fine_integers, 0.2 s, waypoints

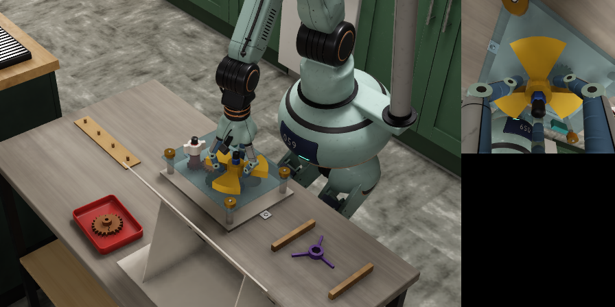R 340 91 77, -1 0 -100, 2 -100 0, 53, tips 0 -35 146, 30 17 146, -30 17 146. Base. Camera 1171 1030 1115, -51 -59 -63, -77 64 2
34025,9130,7727,-31409,-342,146,5291,0,-3451,14639,2987,1700,14636,-2981,1734,14640,0,0,0

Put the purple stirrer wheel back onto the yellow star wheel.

34028,9130,8181,-31408,-342,143,5293,0,-3475,14634,2998,1720,14629,-3034,1736,14633,-8,-8,0
